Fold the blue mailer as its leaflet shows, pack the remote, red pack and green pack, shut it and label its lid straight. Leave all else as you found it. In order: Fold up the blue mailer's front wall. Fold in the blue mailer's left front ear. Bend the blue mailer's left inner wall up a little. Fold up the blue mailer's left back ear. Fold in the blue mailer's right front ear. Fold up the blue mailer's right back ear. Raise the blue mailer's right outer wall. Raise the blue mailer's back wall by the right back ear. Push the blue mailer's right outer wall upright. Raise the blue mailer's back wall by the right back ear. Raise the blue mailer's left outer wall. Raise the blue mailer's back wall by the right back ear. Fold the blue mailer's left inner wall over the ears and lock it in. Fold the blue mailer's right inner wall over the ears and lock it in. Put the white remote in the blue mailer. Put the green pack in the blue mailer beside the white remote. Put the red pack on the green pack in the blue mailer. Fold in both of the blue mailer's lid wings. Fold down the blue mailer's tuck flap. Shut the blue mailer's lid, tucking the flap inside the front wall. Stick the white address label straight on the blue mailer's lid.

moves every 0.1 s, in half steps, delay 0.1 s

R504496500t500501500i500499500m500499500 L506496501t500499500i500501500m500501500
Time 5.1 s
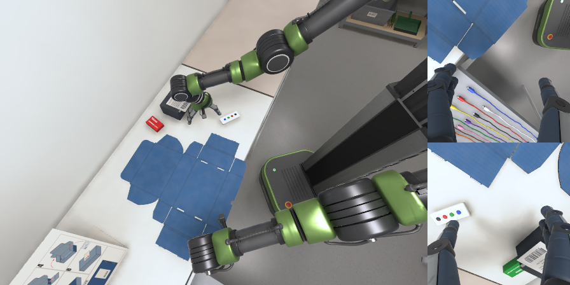C566 R484702379500600500403500476126t500425646i512574647m488574647e548616383 L508696246500600500597500524126t500575645i512426647m488426647e568605262

R501506494498496504500t500509500i500491500m500491500 L509504500503504504500t500491500i500509500m500509500
R494518481493488508500t500512500i500488500m500488500 L513516500504510509500t500488500i500512500m500512500
R488530464486480513500t500511499i500489499m500489499 L518528501507516513500t500489500i500511500m500511500
R486536447482472517500t500510499i500490499m500490499 L518534501508520515500t500489500i500511500m500511500
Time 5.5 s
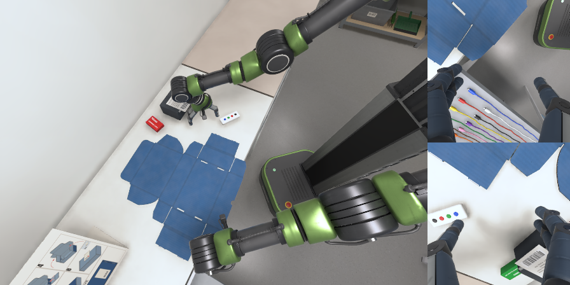C566 R483704377498600498404498473111t500435646i512563647m488563647e548616383 L509698246498600501598502521112t500565646i512436647m488436647e570607262

R488534434479464518500t500511500i500489500m500489500 L518536501509520516500t500489500i500511500m500511500
R493530425477460517500t500512500i500488500m500488500 L520534502508522518500t500489500i500511500m500511500
R501520423476458514500t500512500i500488500m500488500 L522532501508522518500t500489500i500511500m500511500
R507512420475458512500t500512500i500488500m500488500 L526528503507522520500t500489500i500511500m500511500
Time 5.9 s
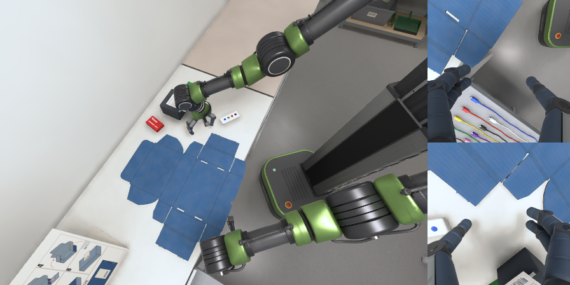C566 R480710367491599486411485456084t500449645i512550647m488550647e548616380 L511704246489599507599510511086t500552646i512449647m488449647e577616263

R514504419475458512500t500512500i500488500m500488500 L529524505507520520500t500489500i500511500m500511500
R522496418476456510500t500512500i500488500m500488500 L534518505507520520500t500489500i500511500m500511500
R527490421478458511500t500512500i500488500m500488500 L537514507507520520500t500489500i500512500m500512500
R530488428479460509500t500512500i500488500m500488500 L539510508507520520500t500488500i500512500m500512500
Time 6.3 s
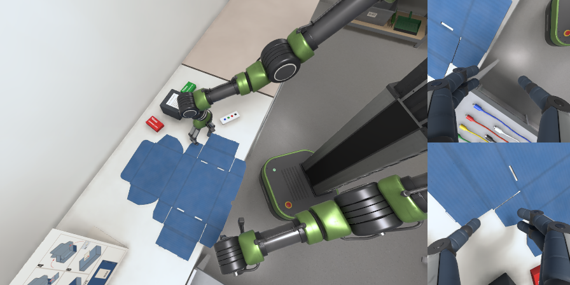C566 R482711354490595471425474440055t500463646i512536647m488536647e552620377 L515708247480597513598520500059t500539646i512462647m488462647e587626265

R531488439482466508500t500512500i500488500m500488500 L543506509506520519500t500488500i500512500m500512500
R527490451485472506500t500503499i500497499m500497499 L546502511506520519500t500493498i500505499m500505499
R524490461488478505500t500511497i500492498m500492498 L551496512506520519500t500496500i500504500m500504500
R523492467488482505500t500503500i500498500m500498500 L554492513506520519500t500494499i500505499m500505499
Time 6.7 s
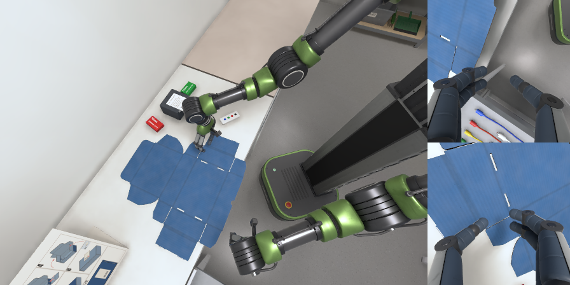C566 R486709344493592461438465430034t500474645i512525646m488525646e559625375 L521709248472594519595530490035t500526645i512474647m488474647e599634267

R522492469488482505500t500510498i500492499m500492499 L556488514506520519500t500488497i500510498m500510498
R523492469488482505500t500499501i500499501m500499501 L559486516506520519500t500497499i500503499m500503499
R523492469490482506500t500504499i500496499m500496499 L561482517506520519500t500504501i500498501m500498501
R523492469490482506500t500496502i500502501m500502501 L564480516507520517500
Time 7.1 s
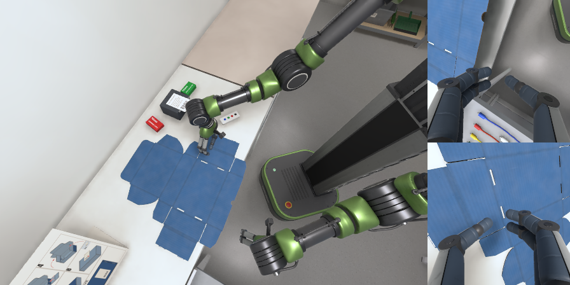C566 R489708338495589455446459426022t500481644i512520646m488520646e563628374 L529707250465590525590540481022t500519644i512480645m488480645e612640271

R525492470490482506500 L565476519505518516500
R525490470490482506500 L567474518505518516500
R525492470490482506500 L570470522505518516500
R528492470490482506500 L572468523505520516500
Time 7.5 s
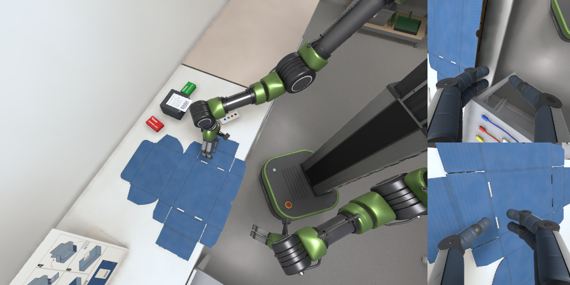C566 R493707333497586450455454424026t500478646i512521646m488521646e567631374 L539704253460586531583549474031t500525645i512477647m488477647e625644275

R527490471490482506500 L572466523505520516500
R529490472490484506500 L573464521505520516500
R527490471489484508500 L573462524505518516500
R528490470487482507500 L575460525505518516500
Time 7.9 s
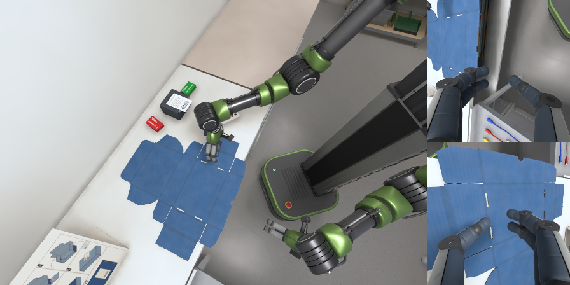C566 R497705329499583445464448422026t500478646i512521647m488521647e571633374 L550698257456581538575557467031t500525645i512477647m488477647e637646280

R530490471488482505500 L575460525505518516500
R530490471490482506500 L575458525505518516500
R530490471490482506500 L577456526503520515500
R531490472490482506500 L576456528504520514500
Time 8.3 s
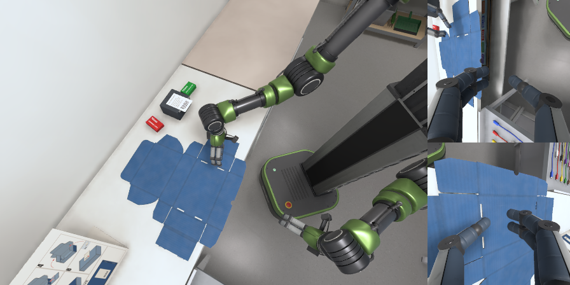C566 R501704324502580440473443423026t500478646i512521647m488521647e575635374 L562692261453576544566564461031t500525645i512477647m488477647e649647286

R530488471489482508500 L576456528502518513500
R530490473489482508500 L575456529502518513500
R530490473489484508500 L562462524503514511500
R530488473490482506500 L540476515
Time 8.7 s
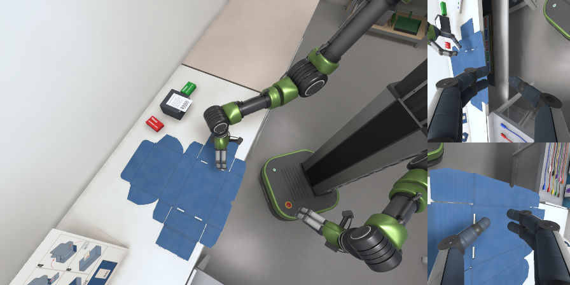C566 R506702319505577436483437424026t500478646i512521647m488521647e579637374 L573685265452572550558569456031t500525645i512477647m488477647e659645293

R533488472490482506500
R531488472490482506500
R531490472489484508500
R533490472489484508500
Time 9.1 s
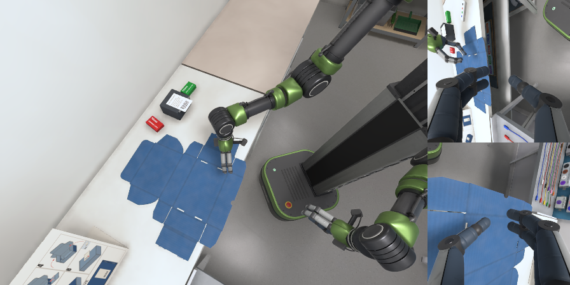C566 R510701314509573433492433426026t500478646i512521647m488521647e582639374 L577683266452571552555570455031t500525645i512477647m488477647e662644297

R535488473489482508500
R535486473489482508500
R535488473489482508500
R533488472489482508500
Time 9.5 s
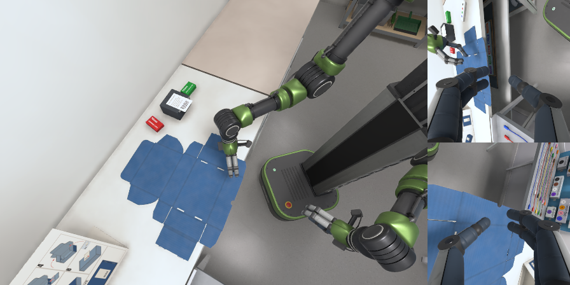C566 R516699310512570429502429430026t500478646i512521647m488521647e586640375 L577683266452571552555570455031t500525645i512477647m488477647e662644297

R533488472490482506500
R533486472490482506500
R528488479491486504500
R518492487494492503500
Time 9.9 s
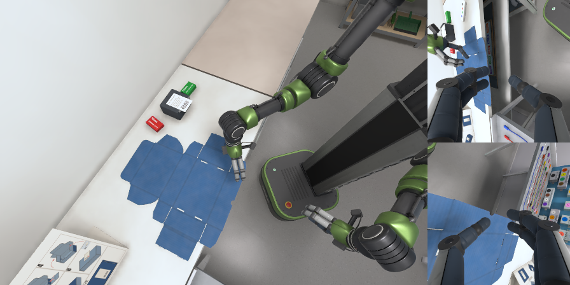C566 R521697305517566427511425434026t500478646i512521647m488521647e589641375 L577683266452571552555570455031t500525645i512477647m488477647e662644297

hold
hold
hold
hold
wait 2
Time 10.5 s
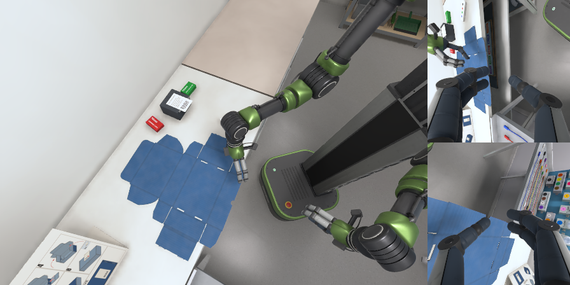C566 R522696304518565426513424436026t500478646i512521647m488521647e590642375 L577683266452571552555570455031t500525645i512477647m488477647e662644297

R504498502 L504498502
hold
hold
L504498502
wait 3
B502505496
B506512488
B511521480
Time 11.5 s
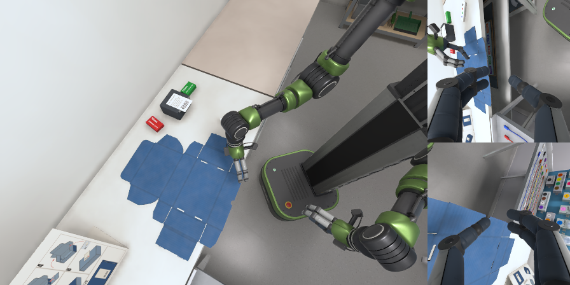C566 R522696304517565426513424436026t500478646i512521647m488521647e591642375 L577682266452571552555570455031t500525645i512477647m488477647e662644296

L499502493500500500500 B515528473
B519536466
B523542459
R501500498 B526547454
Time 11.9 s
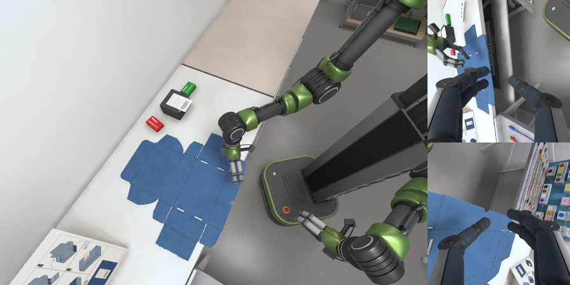C566 R515696301510565425507424435026t500478646i512521647m488521647e590642364 L566682258457571556550570450031t500525645i512477647m488477647e652644277

B529552449
B531556445
B533558442
B534560440
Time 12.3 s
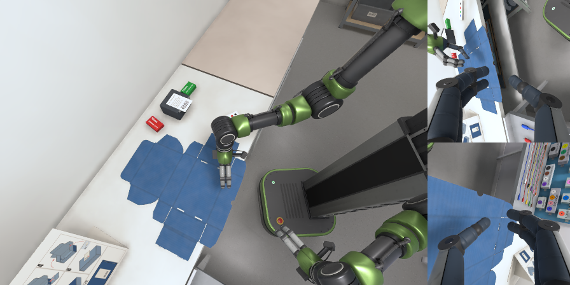C566 R505696298500565424499424435026t500478646i512521647m488521647e587642352 L550682249465571561543570443031t500525645i512477647m488477647e639644259

B535562439
B535562439
B534560441
B532558443
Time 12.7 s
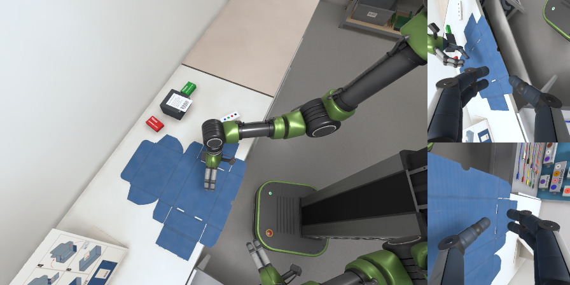C566 R490696296487565425487424436026t500478646i512521647m488521647e581642334 L525683239477571567532570437031t500525645i512477647m488477647e615644233

B530555446
B528550450
B525545455
B522539461
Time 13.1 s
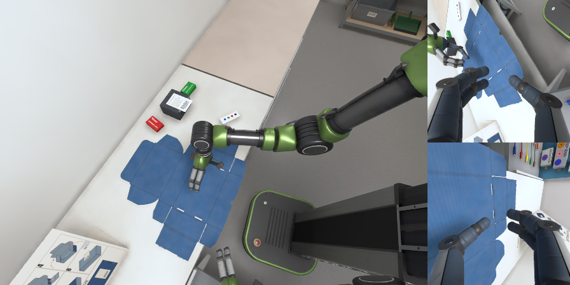C566 R477697296475565428477424439026t500478646i512521647m488521647e573642319 L502683234488571570522570432031t500525645i512477647m488477647e591644214

B518533468
B514526475
B509519482
B505510490
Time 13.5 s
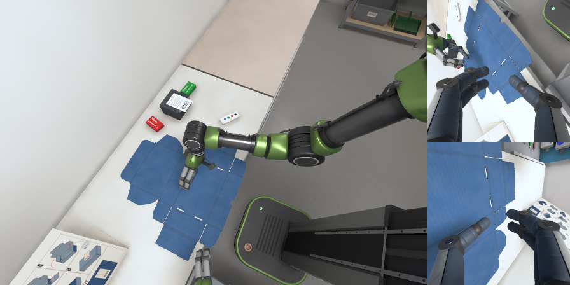C566 R469697298468565431471424442026t500478646i512521647m488521647e567642311 L488683234495571571515570430031t500525645i512477647m488477647e574644205

hold
hold
hold
hold
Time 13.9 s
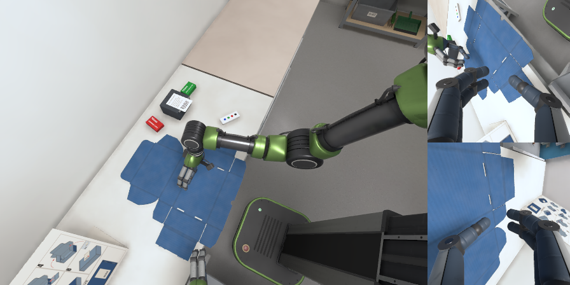C566 R468696298466565432470424442026t500478646i512521647m488521647e566642310 L486682234496571571513570430031t500525645i512477647m488477647e571644203

hold
hold
hold
hold
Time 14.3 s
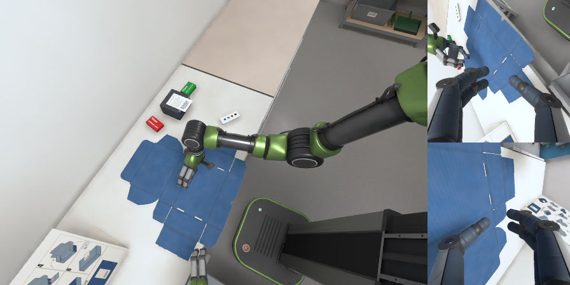C566 R468697298467565432470424442026t500478646i512521647m488521647e566642310 L486683234496571571513570430031t500525645i512477647m488477647e571644204

hold
hold
hold
hold
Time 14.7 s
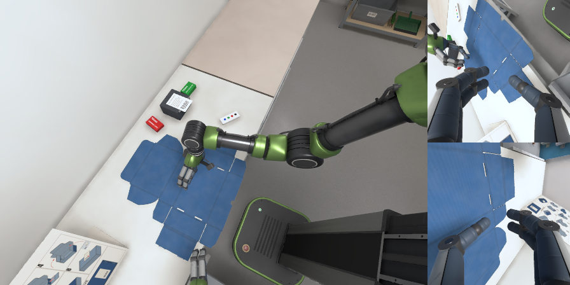C566 R468696298466565432470424442026t500478646i512521647m488521647e566642310 L486683234496571571513570430031t500525645i512477647m488477647e571644203

hold
R502524501500498500500 L497510521496490498500
R500552504 L495520547493480496500
R499582506499496502500 L496534575491468495500
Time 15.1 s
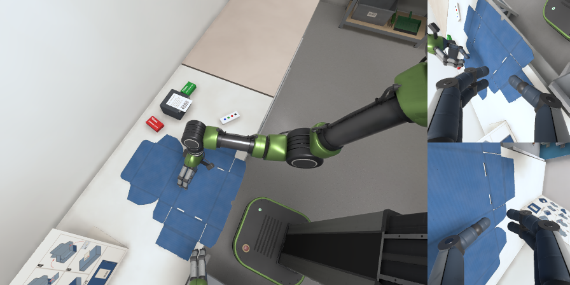C566 R468697298467565432470424442026t500478646i512521647m488521647e566642310 L485683235496571570514570430031t500525645i512477647m488477647e571644203

R499598506501496503500 L498542592488460496500
R502596505501496503500 L503550599488454498500
R503586504501496503500 L509552601488452501500
R504568502 L519552595489450503500
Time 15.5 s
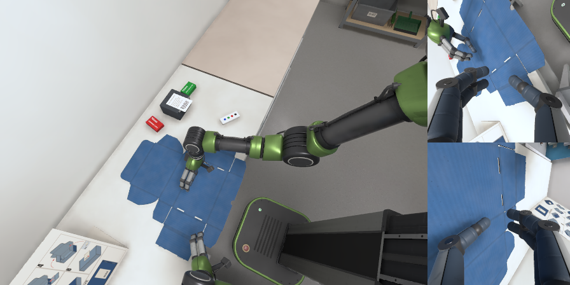C566 R467711299468565431472424442026t500478646i512521647m488521647e563641311 L484689247485575564529565430031t500525645i512477647m488477647e569644197

R502554501 L529552589493450505500
R503536499 L540552581493448508500
R503520499 L549552574495448509500
Rt500493502 L556550565497450510500
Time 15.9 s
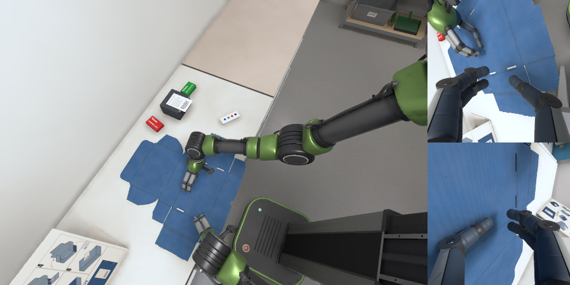C566 R467720300468564430473423442021t500484644i512521647m488521647e559639312 L487698262467578553546562437031t500525645i512477647m488477647e566644190

Rt500490503 L561550556499450511500
Rt500488503 L567550543501450512500
Rt500486503 L575552534502450513500
Rt500484504 L581552523507450513500
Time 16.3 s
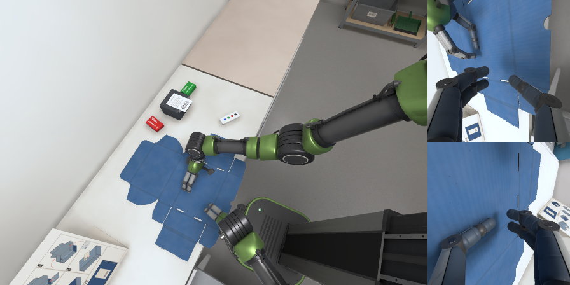C566 R467721300468565431473424441018t500486643i512521647m488521647e559639312 L497707272447576538559565452031t500525645i512477647m488477647e558644185

Rt500483504 L584550514508452514500
Rt500481504 L579546504511458513500
Rt500480505 L570540497512466511500
Rt500479505 L548528496510478507500
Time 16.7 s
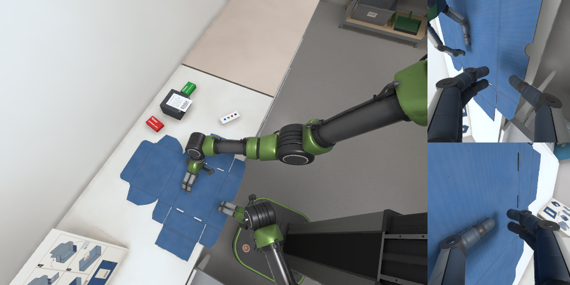C566 R467721300468565431473424441019t500485643i512521647m488521647e559639312 L508714274434571527563571468031t500525645i512477647m488477647e553644183

Rt500478505 L527514496
Rt500477505
Rt500476505
Rt500475505
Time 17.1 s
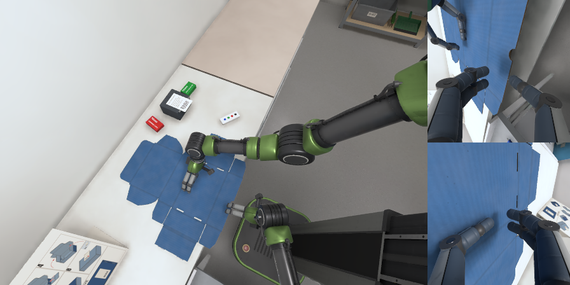C566 R467720300468564431473424441021t500484644i512521647m488521647e559639312 L514717273430567523563574478031t500525645i512477647m488477647e550644182

Rt500474504
Rt500473504
Rt500472504
Rt500471504 L496500503
Rt500470504
Rt500470504 L495502504
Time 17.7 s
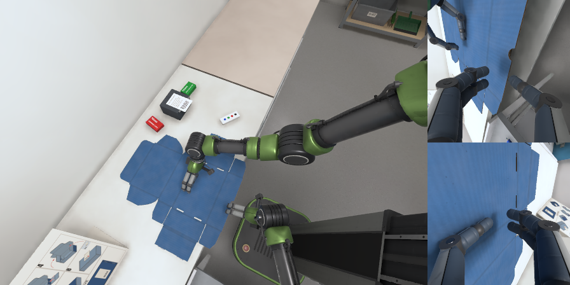C566 R467720299468564431473423441022t500482644i512521647m488521647e559639312 L514717273430567523563574478031t500525645i512477647m488477647e550644182

Rt500469504
Rt500468503
Rt500468503
Rt500467503
Rt500467503
Rt500466503 L497508501
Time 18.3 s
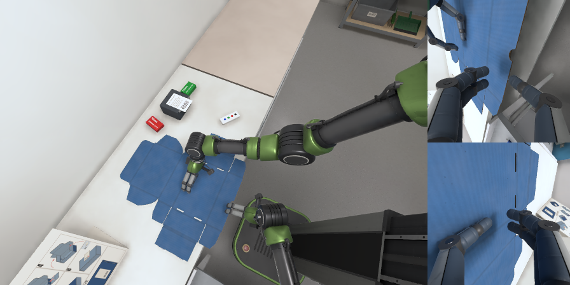C566 R467719299468564431473423441024t500480645i512521647m488521647e559639312 L513717274430567523563574478031t500525645i512477647m488477647e550644182

L495522502
Rt500465503 L490536501
L489546503
Rt500465502 L481540506
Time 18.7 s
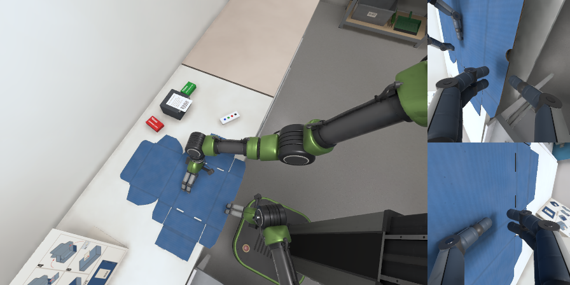C566 R467719299468564431473423441024t500480645i512521647m488521647e559639312 L513721274430567523563574478031t500525645i512477647m488477647e550644183

Rt500465502 L470526513
L464504517
L472480514
L480458512
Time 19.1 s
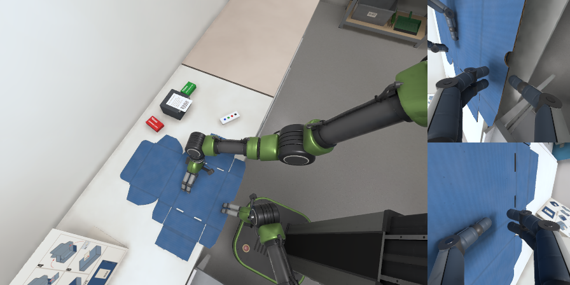C566 R467719299468564431473423441025t500479645i512521647m488521647e559639312 L509724275430567523563574478031t500525645i512477647m488477647e551645186

L484440509
L478432511
L469428515
L460434519501494503500t500495499
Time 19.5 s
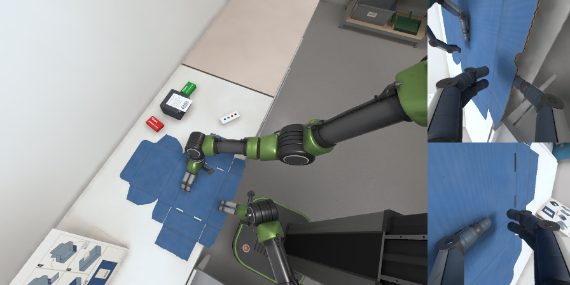C566 R467719300467564431474423441025t500479645i512521647m488521647e559639312 L506716276430567523564574477036t500530646i512477647m488477647e552645186

L450442521503484506500t500493499
L439458519505478507500t500492499
L427474517503476506500t500491498
L417494514500480500500t500491498
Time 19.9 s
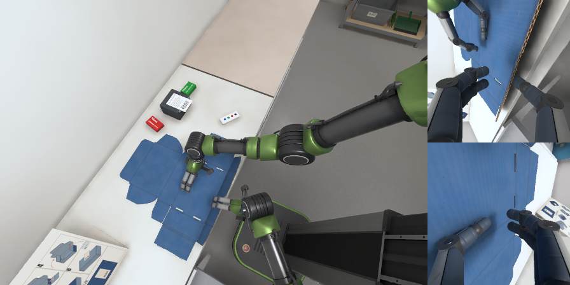C566 R466719300467564431474423441026t500478645i512521647m488521647e558639312 L497707279427565518563576485034t500528646i512477647m488477647e552646190

L411506513498488495500t500492498
L415518513497494489500t500493499
L422530517498498487500
L438532518
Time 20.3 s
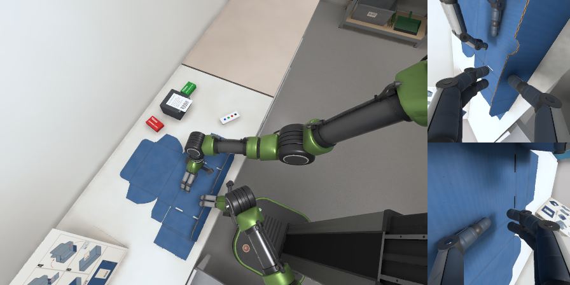C566 R466719300467564431474423441026t500478645i512521647m488521647e558639312 L486708281428568514567573487029t500523645i512477647m488477647e551646197

L458524514
Lt500499500
L489506503500500500500
Lt500502501
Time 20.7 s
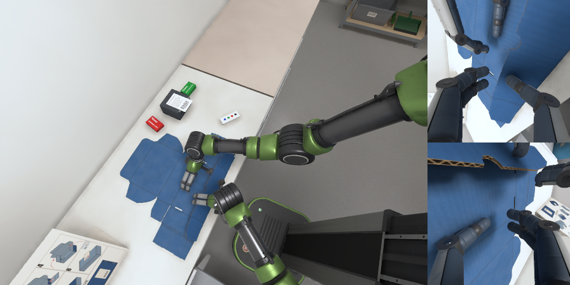C566 R466719300467564431474424441027t500478645i512521647m488521647e558639312 L481711282431571514569571487026t500519644i512477647m488477647e548647203

Lt500504501
L495506502t500505502
Rt500468502 Lt500506502
Lt500507502
Lt500508502
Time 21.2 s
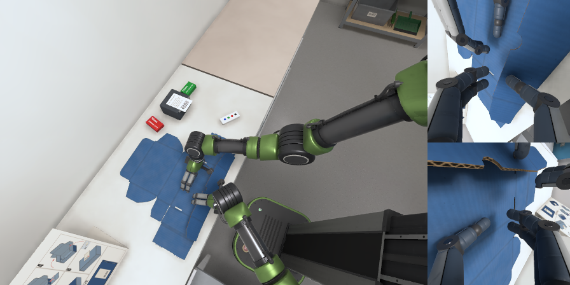C566 R466719300467564431474424441027t500477645i512521647m488521647e559639312 L480710283431571514569571487026t500520644i512477647m488477647e548647203

Lt500508502
Lt500509503
Rt500469502 Lt500510503
Lt500510503
Lt500511503
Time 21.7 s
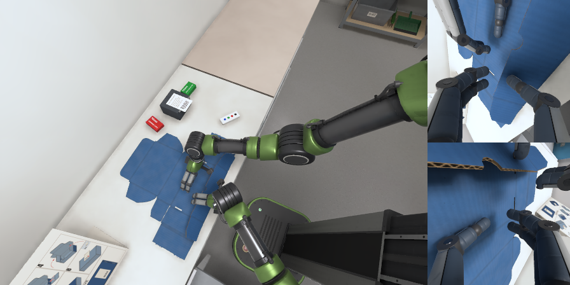C566 R466719300467565431474424441027t500477645i512521647m488521647e559639312 L480710283430571514569571487028t500521645i512477647m488477647e548647203

hold
Lt500512502
Lt500512502
Lt500512502
L502506496499506502500t500520501i500492500m500492500
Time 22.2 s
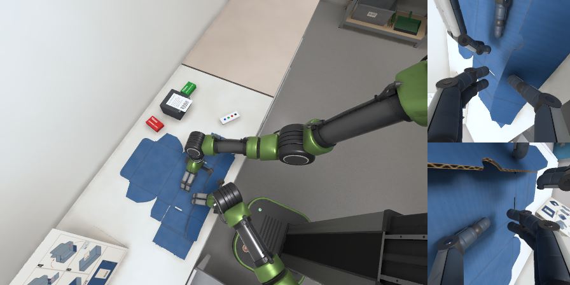C566 R466719300467565431474424441027t500477645i512521647m488521647e559639312 L480710283430571514569571487030t500524645i512477647m488477647e548647203

L508496493500516504500t500525501i500489500m500489500
Rt500470503 L514488487502526505500t500524500
L521482482502534508500t500518500
L525482479504540509500t500509499
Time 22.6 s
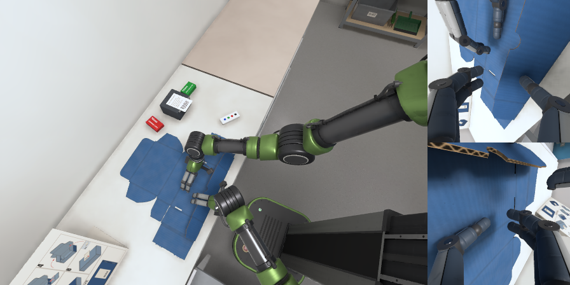C566 R466719300467564431474424441026t500478645i512521647m488521647e559639312 L482709282431569520567572481062t500545646i512467647m488467647e550647201

L529486475504546509500t500501500
L529492472502548508500t500495500
L530498471500550504500t500492500
L529502472498550499500t500490500
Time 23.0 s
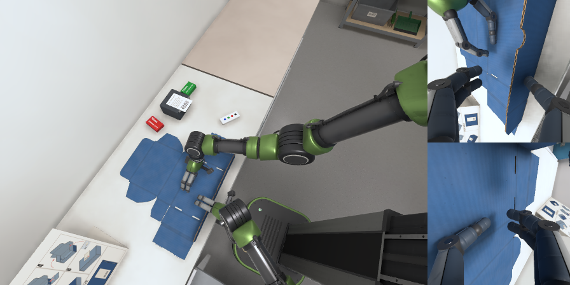C566 R466719300467565431474424441026t500478645i512521647m488521647e559639312 L486706278435566538558575467066t500549645i512466647m488466647e555645191

L527506471495550493500t500490500
L527510471492548489500t500492500
L526516469491546484500t500495500
L524520468492544482500t500497500
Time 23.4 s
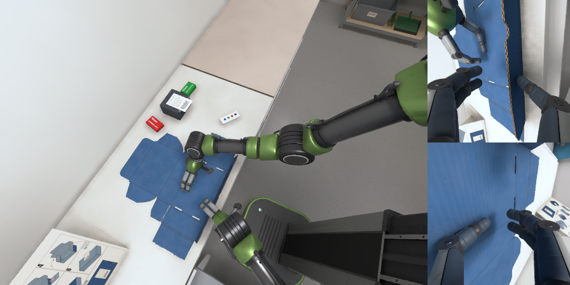C566 R466719300467565431474424441026t500478645i512521647m488521647e559639312 L491707274449569552549572451055t500538645i512466647m488466647e561644186

L523520469493540480500
L517506473496538482500
L510484478499534486500
L500464479504536488500
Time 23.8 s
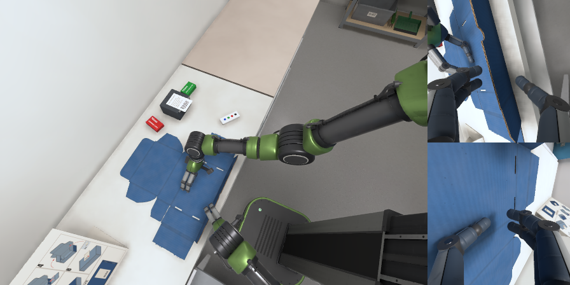C566 R466719300467565431474424441026t500478645i512521647m488521647e559639312 L495710269469575558544566438053t500536645i512466647m488466647e564644187

L497450476507538488500
L494450469510540490500
L491456461514542492500
L487470457515544494500
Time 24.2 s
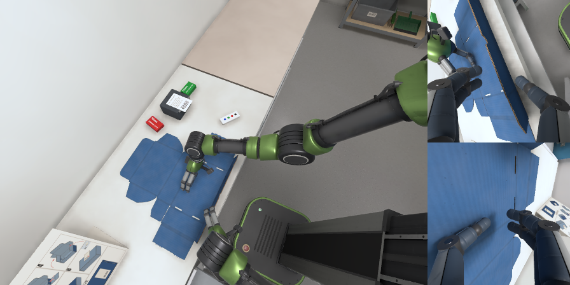C566 R466719300467565431474424441026t500478645i512521647m488521647e559639312 L495702265486574565534566433053t500536645i512466647m488466647e566644191

L485484453516544495500
L479502450517546498500
L476516448520546502500
L470534450519546506500
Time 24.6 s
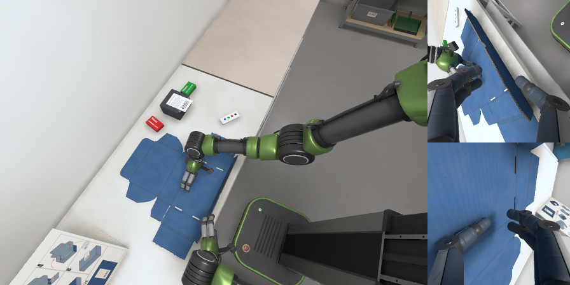C566 R466719300467565431474424441026t500478645i512521647m488521647e559639312 L493700258505568573520571433053t500536645i512466647m488466647e566644196

L465550456520546509500
L462560466518542510500
L461564475515538510500
L469554486510528510500
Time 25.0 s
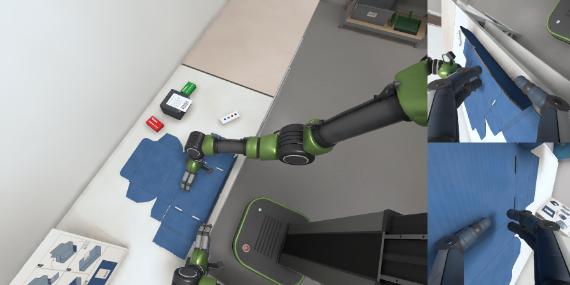C566 R466719300467565431474424441026t500478645i512521647m488521647e559639312 L488707252521560577501579438053t500536645i512466647m488466647e560646202

L480534491
L490516497
hold
hold
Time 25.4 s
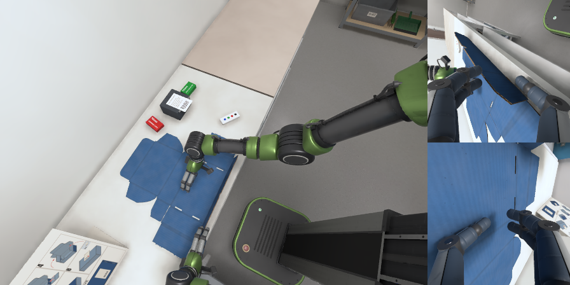C566 R466719300467565431474424441026t500478645i512521647m488521647e559639312 L485713250526558577492581442053t500536645i512466647m488466647e554646203

hold
L492496507503510504500
L482490513505520507500
Rt500469502 L462482525508526511500
L447478535508526511500
